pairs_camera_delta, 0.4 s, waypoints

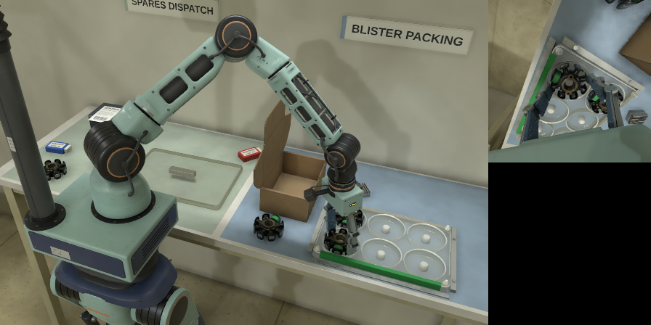R 259 197 1230, 11 79 60, -40 -51 76, 86. Base. Camera 897, 1 -83 -56

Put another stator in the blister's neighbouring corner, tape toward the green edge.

position x=+0 y=+0 z=+0 rotation rx=+0.0 ry=+0.0 rz=+0.0 grip=+13 | base forward=+0 left=+0 turn_left=+0.0
